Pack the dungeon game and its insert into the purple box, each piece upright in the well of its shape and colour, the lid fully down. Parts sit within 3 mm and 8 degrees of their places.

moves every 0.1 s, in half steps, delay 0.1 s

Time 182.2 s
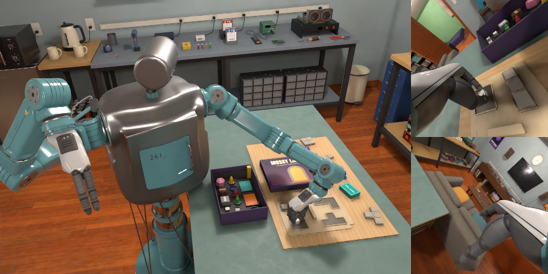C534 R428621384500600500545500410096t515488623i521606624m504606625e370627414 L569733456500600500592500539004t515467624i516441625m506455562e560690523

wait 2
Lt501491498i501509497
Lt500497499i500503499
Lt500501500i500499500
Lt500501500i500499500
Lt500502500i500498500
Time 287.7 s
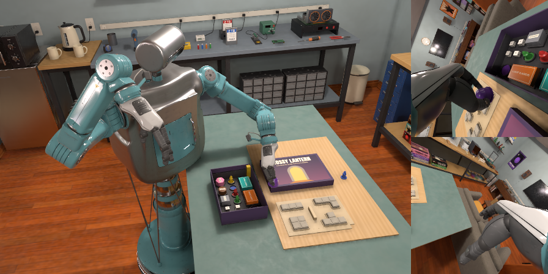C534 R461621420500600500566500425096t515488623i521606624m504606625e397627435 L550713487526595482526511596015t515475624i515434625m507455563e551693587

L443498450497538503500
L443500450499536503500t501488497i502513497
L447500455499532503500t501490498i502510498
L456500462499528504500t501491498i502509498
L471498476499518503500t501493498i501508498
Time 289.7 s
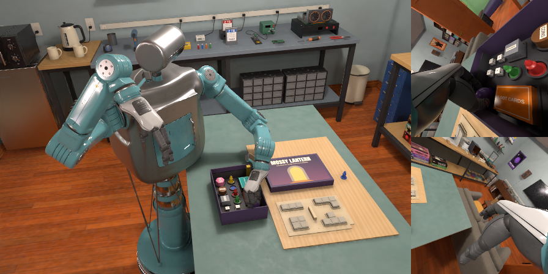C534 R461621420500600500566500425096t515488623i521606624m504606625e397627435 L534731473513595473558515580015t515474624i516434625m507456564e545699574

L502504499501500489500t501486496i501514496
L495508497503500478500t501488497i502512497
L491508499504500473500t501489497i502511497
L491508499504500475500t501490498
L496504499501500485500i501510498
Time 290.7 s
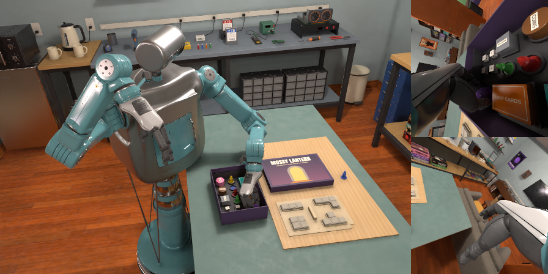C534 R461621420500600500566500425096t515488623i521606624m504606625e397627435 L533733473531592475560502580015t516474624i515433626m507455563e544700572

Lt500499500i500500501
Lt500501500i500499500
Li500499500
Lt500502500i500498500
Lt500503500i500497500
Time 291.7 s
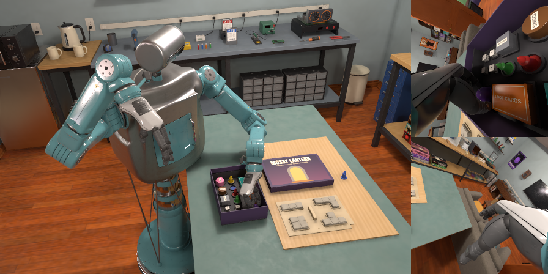C534 R461621420500600500566500425096t515488623i521606624m504606625e397627435 L533733473531592475560502580028t515483624i515423625m507457570e544700572

hold
L500498500m499500502
L500494500
L500478500m500500501
L500452500
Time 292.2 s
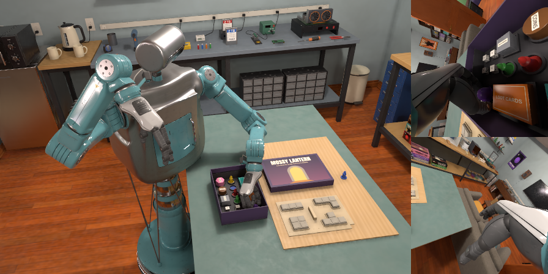C534 R461621420500600500566500425096t515488623i521606624m504606625e397627435 L533732473531592475560502580029t516483624i515423625m506457574e544700572

L505428503502500499500t500495500i500505500
L510418505i500510500
L532430513500494500500t500495500i500505500
L563456525500486500500t500496500i500505500
L590478535500480500500t500496500
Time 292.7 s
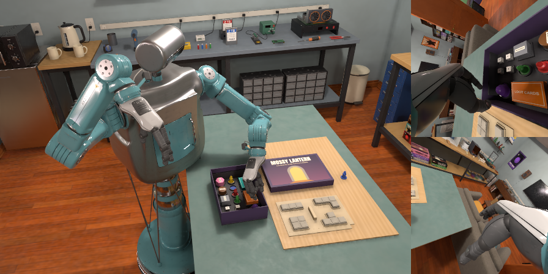C534 R461621420500600500566500425096t515488623i521606624m504606625e397627435 L538715475532592476557501582020t516478624i515430625m506457574e549693570

L600492540500476500500t500496500
L603500541502476499500i500503499m500500499
L601502542502478499500t500492498i501508498m500500498
L600500540500478500500t499498500i500501500m499500500
L600500540499478498500t500495499i500503500m500500499
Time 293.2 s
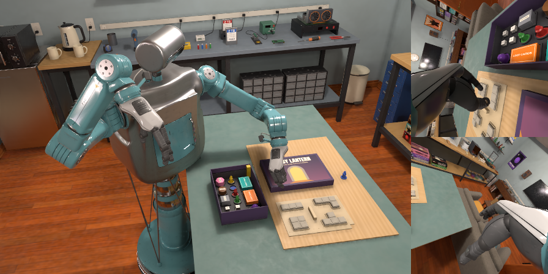C534 R461621420500600500566500425096t515488623i521606624m504606625e397627435 L564713486536592484540501592009t516471624i516437624m506457573e554689582

L600500540501478497500t499503501i499496501m500500501
L600500540502478499500
L602500540500478500500
L603500541499478498500t500501500
L603500541501478497500
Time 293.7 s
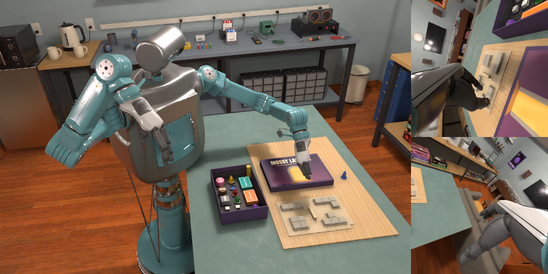C534 R461621420500600500566500425096t515488623i521606624m504606625e397627435 L590713497538592491521500598013t515473625i515433625m506457574e557684589

L600500540502478499500
L600500540500478500500
L600498540499478498500
L600500540501478497500
L600502540501478497500
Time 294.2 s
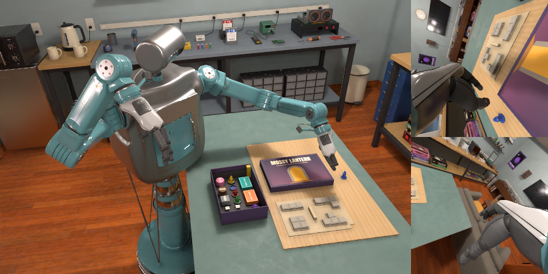C534 R461621420500600500566500425096t515488623i521606624m504606625e397627435 L617713508540592500501500600013t515473624i515433625m506457574e559680589

L582514531501480497500
L551530521
L524532509499494498500
L507520502
hold
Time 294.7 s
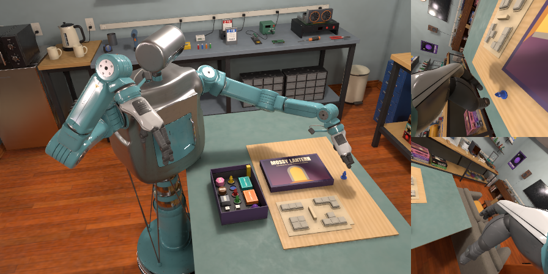C534 R461621420500600500566500425096t515488623i521606624m504606625e397627435 L632718514540592504489500599013t515473624i515433625m506457574e560678583

hold
hold
L500520500
L500540500
L500548500
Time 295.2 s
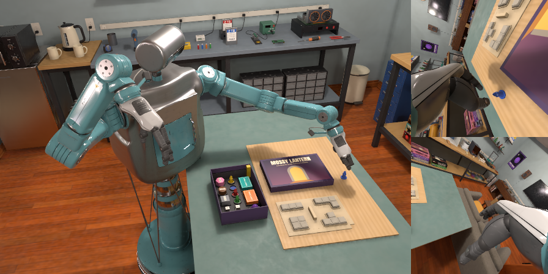C534 R461621420500600500566500425096t515488623i521606624m504606625e397627435 L632721515540591505489500599013t515473624i515433625m506457574e559679583

L500544500t500497500i500502500
L500542500t500495500i500504500
L500536500t500495500i500504500
L500522500t500496500i500505500
Lt500496500i500505500
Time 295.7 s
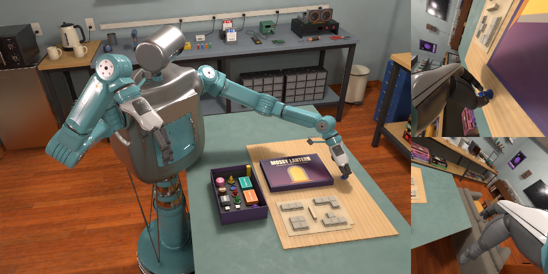C534 R461621420500600500566500425096t515488623i521606624m504606625e397627435 L632732515540591505489500599007t515469624i515437625m506457574e558682581

Lt500496500i501505500
Lt500496500i501505500
Lt501495498i501505498
Lt501490496i502510496m500500497
Lt501485494i502514494
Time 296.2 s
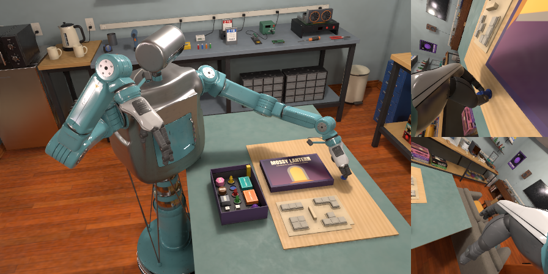C534 R461621420500600500566500425096t515488623i521606624m504606625e397627435 L632732515540591505489500599002t515466624i516441625m506457574e557683581

L500486500m500500497
L500458500i502514495m500500497
L497430499m500500497
L491416499t502486496m500500497
L477426499500508500500
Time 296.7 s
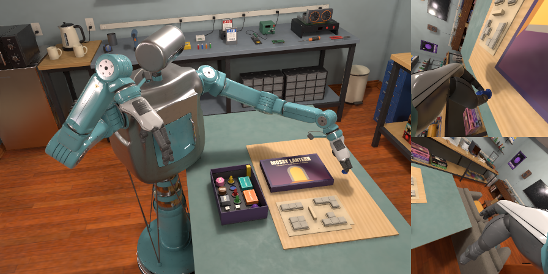C534 R461621420500600500566500425096t515488623i521606624m504606625e397627435 L632722515540591505489500599001t515465624i516442625m506456569e559680583

L451450498499520503500m500500497
L429474496496530506500e499500547
L415490497494536506500t502486495m500500497
L408500497494536508500
L404502496496536508500m500499498
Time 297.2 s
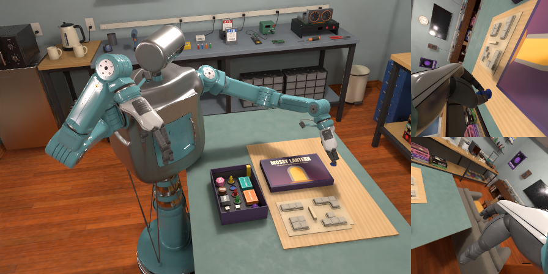C534 R461621420500600500566500425096t515488623i521606624m504606625e397627435 L616713513538592493511503599001t515465624i516442625m507456565e559679593

L403500495496538506500
L403502495494538506500
L404502496494538508500
L406502496494538508500
L406500496494538508500
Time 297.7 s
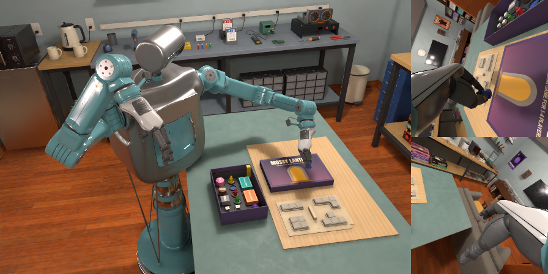C534 R461621420500600500566500425096t515488623i521606624m504606625e397627435 L590713512528593478543508590001t515464624i516442625m507455564e556681603

L405502494496536508500
L405502494496536508500
L404500492497538509500
L405500494499538509500
L407500493501536508500
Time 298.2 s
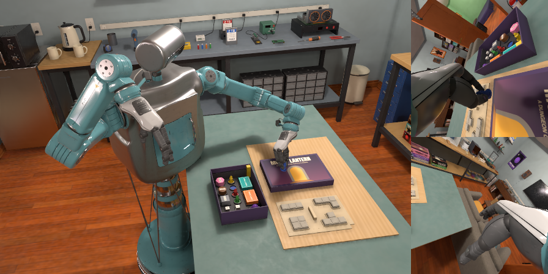C534 R461621420500600500566500425096t515488623i521606624m504606625e397627435 L565713510513594468569514571001t515464624i516442625m507455564e554684605

L407500493501536508500
L407500493501538508500
L407500493499538509500
L407500493499536509500
L407500493501536508500
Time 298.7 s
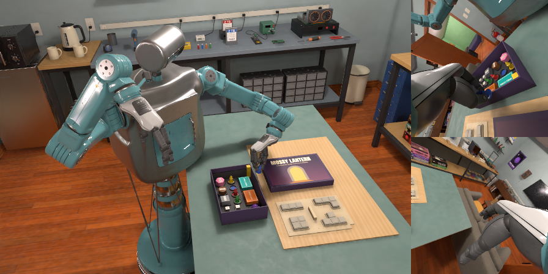C534 R461621420500600500566500425096t515488623i521606624m504606625e397627435 L542713508498594466586519547001t515464624i516442625m507455564e553689600

L407500493501536508500
L415500493501534508500
L429500494500528506500
L450500496499518504500
hold
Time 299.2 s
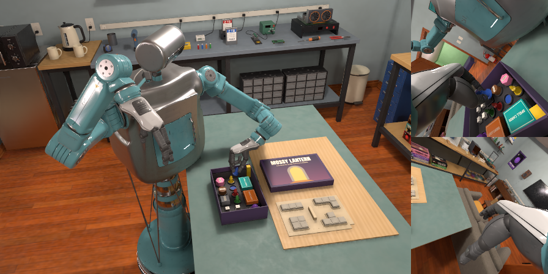C534 R461621420500600500566500425096t515488623i521606624m504606625e397627435 L517713506481593470595525518001t515464624i516442625m507455564e550694589

L496500499501502502500
hold
hold
L500524500
L503548501
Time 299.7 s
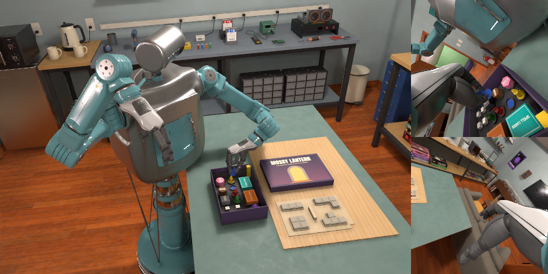C534 R461621420500600500566500425096t515488623i521606624m504606625e397627435 L516713506479593470595526516001t515464624i516442625m507455564e550695588

L503560501503500501500
L500558500e490512508
L500552500
L500546500
L500530500
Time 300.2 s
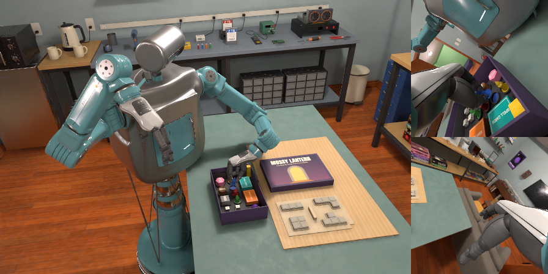C534 R461621420500600500566500425096t515488623i521606624m504606625e397627435 L516728506479593471595527516001t515464624i516442625m507455564e547698590

L500516500
L502508499
L504504499499500498500
L502502499497500492500t503486496m500500499
L498502501493500485500
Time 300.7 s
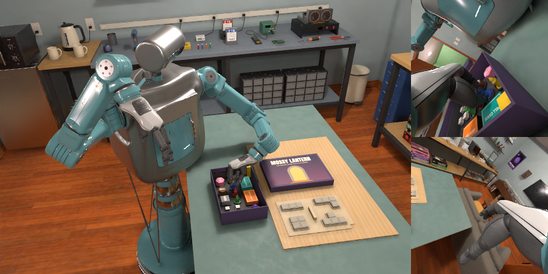C534 R461621420500600500566500425096t515488623i521606624m504606625e397627435 L516731506480594471595526516001t515464624i516442625m507455563e546699590

L494504502491500480500
L492504503491500480500
L492504503491500480500
L493504504494500481500
L493504504494500481500
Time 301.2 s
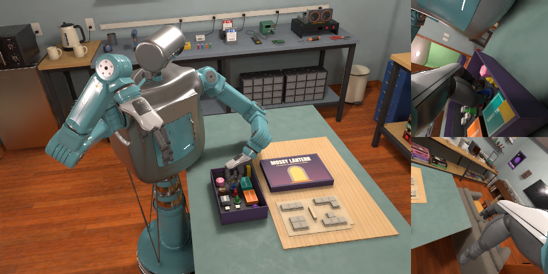C534 R461621420500600500566500425096t515488623i521606624m504606625e397627435 L516732506496593464598510515001t516465624i516442625m507455563e546699593

L492504503492500482500
L496502501494500487500
L498500501
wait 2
Lt501493498i501507498
Lt499500500i500501500
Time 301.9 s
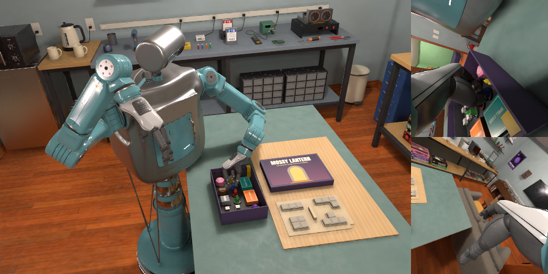C534 R461621420500600500566500425096t515488623i521606624m504606625e397627435 L515733506506591460599500515001t516465624i516442625m507455563e546699595

Lt500501500i500499500
Lt500501500i500499500
Lt501502500i500498500
Lt501502500i500498500
Lt500505500i500496500m500501504
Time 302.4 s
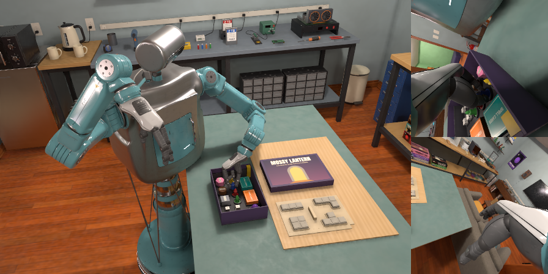C534 R461621420500600500566500425096t515488623i521606624m504606625e397627435 L515733506506591460599500515005t516467625i516439626m507455563e546699595

Lt499504500i499497500
Lm500501508
hold
Lm500499504
Lm500500502
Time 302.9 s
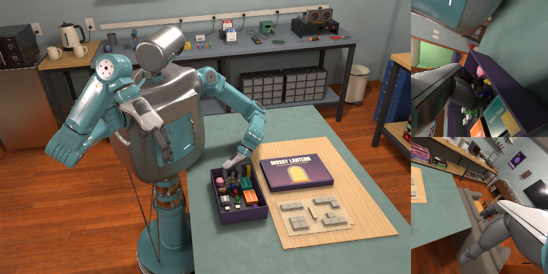C534 R461621420500600500566500425096t515488623i521606624m504606625e397627435 L515733506506591460599500515010t516472625i515435626m507457570e546699595

L500498500m499500502
L500494500m499500502
L500480500m500500502
L500458500
L500438500
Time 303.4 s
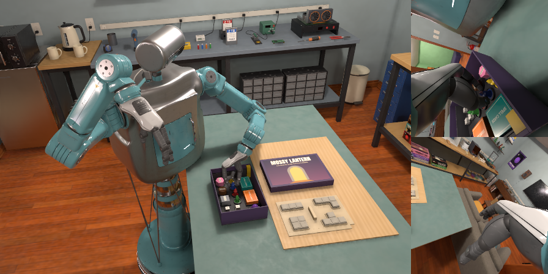C534 R461621420500600500566500425096t515488623i521606624m504606625e397627435 L515730506506591460599500515011t516472625i515435626m506457574e546698594

L500424500
L500424500
L500434500
L500456500
L500480500
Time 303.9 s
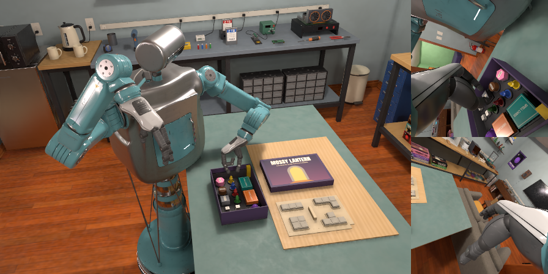C534 R461621420500600500566500425096t515488623i521606624m504606625e397627435 L515712507506591460599500515011t516472625i515435626m507457574e551693590

hold
hold
hold
R522526501500496500500t500505501i500495501m500494500e491508499 L515500499503490501500
R542554501500492500500t500511501i500489501m500489500e487510498 L530498501505478503500
R561574499500488500500t500511501i500487501m500488500e496520495 L544496500508470504500
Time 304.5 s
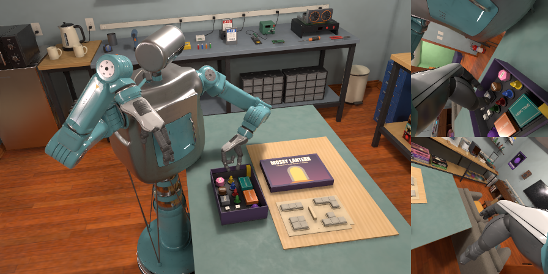C534 R462623420500600500567500426096t515489623i521604625m504605625e397628435 L516710507507592461599500517011t516472625i515435626m507457574e552692590

R570582500500486500500t500512500i500489500m500488500e512530492 L549496501508466504500
R574588500500486500500t500512500i500489500m500488500e522540490 L551496500508462504500
R573590503500486500500t500512500i500489500m500488500e525542492 L551496500508462504500
R572588501499486498500t500512500i500489500m500488500 L551496502508464504500
R572588501499486498500t500511500i500489500m500488500 L550496504507464502500
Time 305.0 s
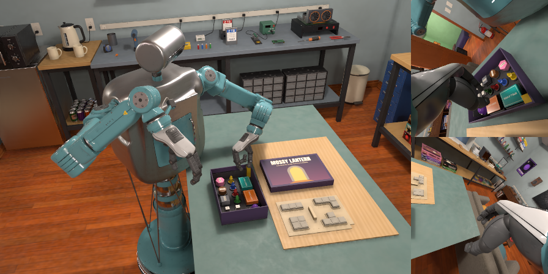C534 R478642421499600500574500433064t515507624i521586626m504587625e400635433 L527710507513594470590501543011t516472625i515435626m507457574e554689595

R571590499500486500500t500510500i500488500m500488500 L549498507508464504500
R571590499502486499500t500509500i500489500m500489500 L549496509508462504500
R572588501499486498500t500509500i500494500m500495500 L548496511506462506500
R570588502499486498500t500503500i500496500m500496500 L544494513504464507500
R573588503499486498500t500504500 L541496516504464507500
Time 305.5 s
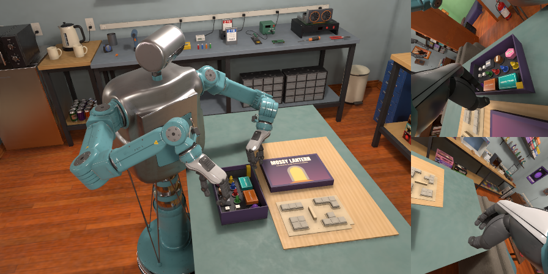C534 R499668421499600500583501444028t515524625i521567626m504568625e411646433 L542709509518597483568501573011t516472625i515435626m507457574e555685600

R574588500500486500500t500503499i500496499m500497499 L541496516504464507500
R574588500499486498500t500502500i500500499m500499500 L540496518504464507500
R571586499499486498500i500501500m500501500 L541496522504462507500
R570588500499486498500m500501500 L537496523504462507500
R570586500497486499500 L535496524504464507500
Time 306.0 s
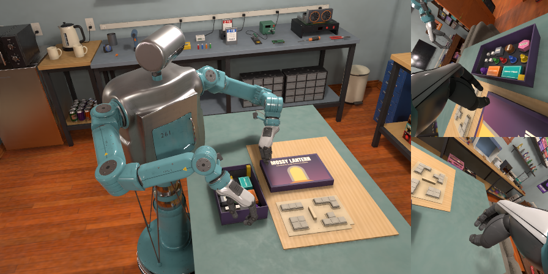C534 R518691421500600501589501455022t515528624i521565625m504565625e425657437 L552708515515599492540501592011t516472625i515435626m507457574e555682607

R561574500497488499500 L534496525502464506500
R549556501500492500500 L532496527501464508500
R528532501500496500500 L530496528499464509500
R511510501499498498500 L529498528499464509500
L529496528501464508500
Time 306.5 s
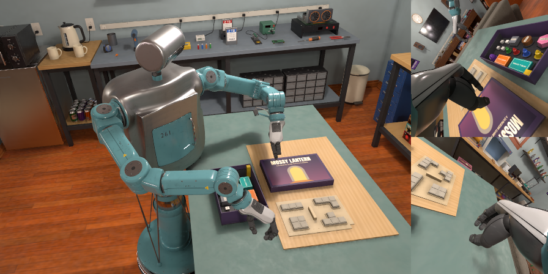C534 R531707422499600501593501463023t515528625i521566625m504566625e439663445 L560707521510599498511501599011t516472625i515435626m507457574e554677615

L527496529501464508500
L527496529499464509500
L525498530500464506500
R500500500 L523498526500468506500
L518498521500476506500
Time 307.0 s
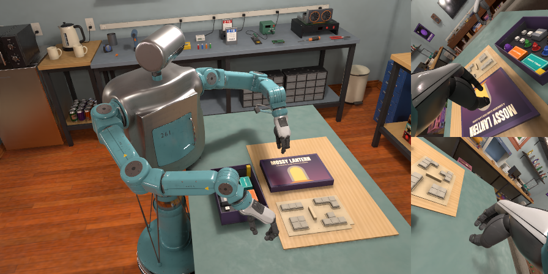C534 R532708422500600500593500464023t515528625i521566625m504566625e438664445 L568706529502600500475501597011t516472625i515435626m507457574e552671623

L511498513499486503500
L504500505500496500500
L500500500
hold
hold
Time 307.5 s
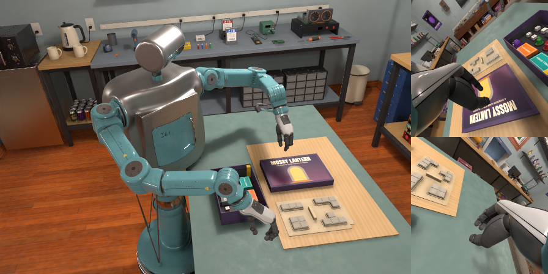C534 R532708422500600500593500464023t515528625i521566625m504566625e438664445 L570705532500600499464500593011t516472625i515435626m507457574e552668626

B501499503
B503497514
B506494530
B508492545
B510490556
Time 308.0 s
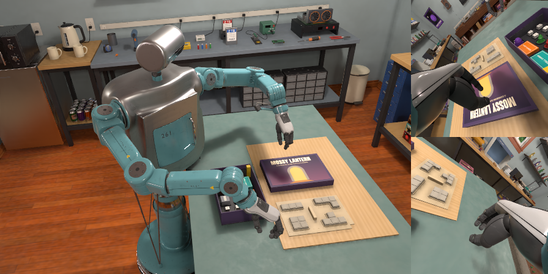C534 R537708424500600500595500468023t515528625i521566625m504566625e443664443 L571705536500600500460500592011t516472625i515435626m507457574e549668629

B512488564
B513487569
B513486571
B513487568
B512489562
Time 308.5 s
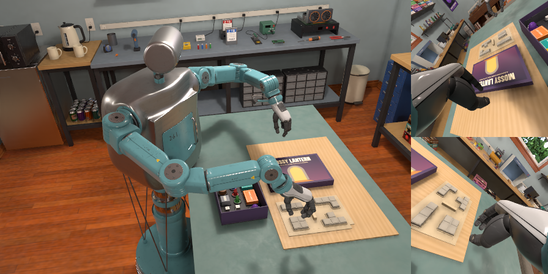C534 R567708444500600500600500492023t515528625i521566625m504566625e471664440 L572705561500600499439500579011t516472625i515435626m507457574e528668646

B510491552
B507492540
B504495525
B502498510
hold
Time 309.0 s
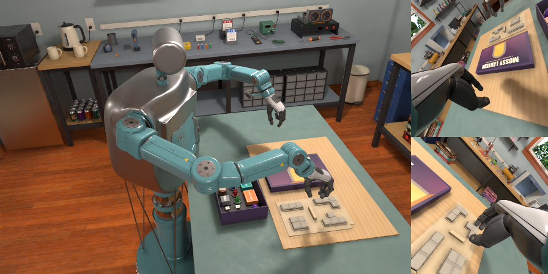C534 R585708463500600500600500510023t515528625i521566625m504566625e492664441 L570705579500600499426500567011t516472625i515435626m507457574e511668654

hold
hold
hold
hold
R503524496
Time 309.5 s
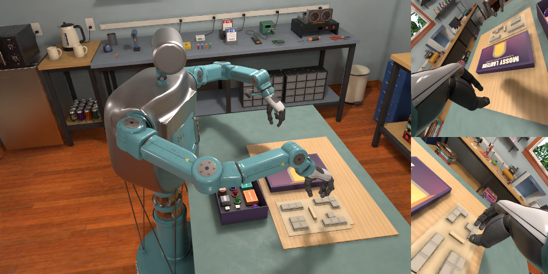C534 R586708463500600500599500510023t515528625i521566625m504566625e492664441 L570705579500600500426500567011t516472625i515435626m507457574e511668654

R505548493
R505558493
R505548495
R503530496
hold
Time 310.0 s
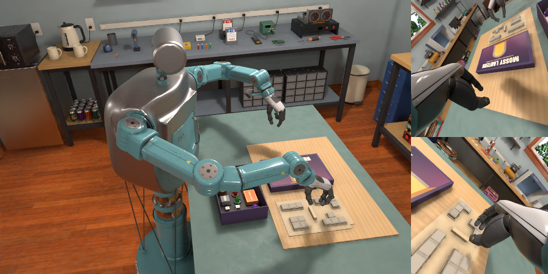C534 R587718462500600500599500510023t515528625i521566625m504566625e492668444 L570705579500600500426500567011t516472625i515435626m507457574e511668654

hold
hold
R499520508500498500500
R498540516
R497548518
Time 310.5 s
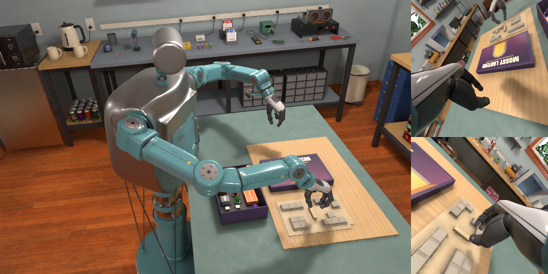C534 R587722463500600500599500511023t515528625i521566625m504566625e492669445 L570705579500600500426500567011t516472625i515435626m507457574e511668654

R498544512t500504500i500497500m500498500
R499540508t500506500i500495500m500496500
R500534502i500494500m500496500
R500522500t500505500i500494500m500495500
Rt500505500i500494500m500495500
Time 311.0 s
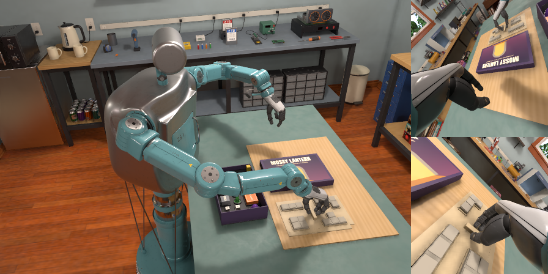C534 R586732465500600500599500511013t515533625i521560626m504562625e492675448 L570705579500600500426500567011t516472625i515435626m507457574e511668654

Rt500501500i500494500m500495500
Rt500500499i500499499m500495500
Rt500508498i500494498m500499499
Rt502522493i499487495m500496498
Rt504533486i498480491m500492495
